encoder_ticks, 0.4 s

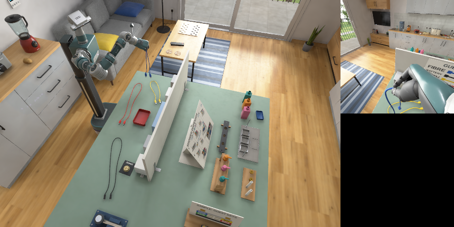R joints 108 40 -76 94 85 -71 75, 598 -20 1290, 5 55 -84, 100 -8 1, 0, tips 15 37 125, 16 52 126, 6 45 63, -10 43 56, -22 42 51. Torso joints 719. Base. Camera 978 -1410 2289, -8 59 -80, 99 12 -1
3282,2498,1183,3119,3013,1240,2900,0,15,37,125,16,52,126,6,45,63,-10,43,56,-22,42,51,719,0,0,2048

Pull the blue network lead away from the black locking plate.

3282,2498,1183,3119,3014,1240,2900,0,17,57,117,20,32,117,6,45,63,-10,42,56,-21,41,51,719,-1,-7,2048
